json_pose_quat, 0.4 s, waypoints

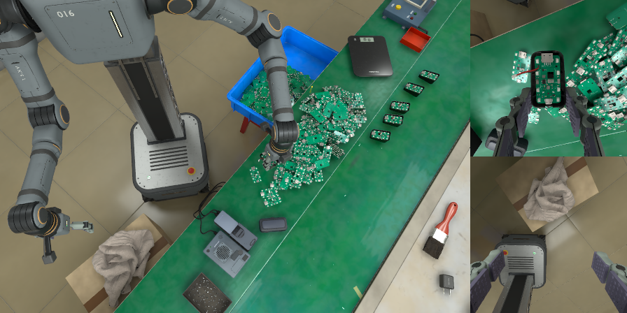R 531 -216 145, 0 0 -100, 0 -100 0, 106. L 387 449 91, 2 -4 -100, -38 93 -4, 42. Camera 763 239 1135, -37 7 -93, 17 99 1
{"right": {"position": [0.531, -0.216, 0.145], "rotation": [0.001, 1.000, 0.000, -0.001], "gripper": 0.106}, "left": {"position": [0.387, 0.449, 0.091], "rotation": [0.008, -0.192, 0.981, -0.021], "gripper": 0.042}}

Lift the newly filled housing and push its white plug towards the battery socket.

{"right": {"position": [0.534, -0.206, 0.143], "rotation": [-0.020, 0.999, 0.030, 0.002], "gripper": 0.082}, "left": {"position": [0.492, 0.391, 0.120], "rotation": [-0.051, -0.587, 0.792, -0.160], "gripper": 0.034}}
